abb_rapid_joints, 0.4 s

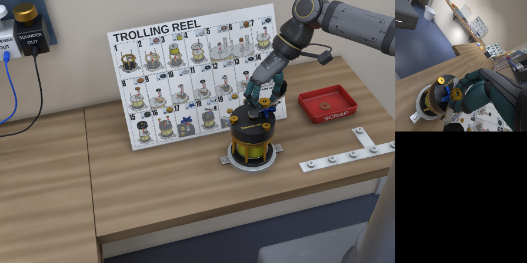R joints 51 68 83 84 -32 74 -76, 493 64 994, 1 -1 -100, -18 98 -1, 27, tips 12 19 105, 20 59 105, 6 59 106. Torso joints 578. Base. Camera -220 350 1658, 70 -13 -70, -23 -97 -6
MoveAbsJ [51.5,68.0,82.9,84.4,-32.1,73.8,-76.2], vmax, fine, tool0;
g_MoveTo 27.5;
Set_thumb [12.4,19.1,104.6];
Set_index [20.4,59.1,105.1];
Set_middle [5.6,59.2,105.5];
Set_torso [577.8];
Set_base [0.0,0.0,0.0];

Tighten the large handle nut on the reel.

MoveAbsJ [39.2,72.2,81.8,68.7,-33.9,94.5,-97.6], vmax, fine, tool0;
g_MoveTo 4.8;
Set_thumb [13.6,36.4,99.8];
Set_index [19.5,51.0,103.4];
Set_middle [5.6,51.5,102.5];
Set_base [0.1,-0.1,0.0];
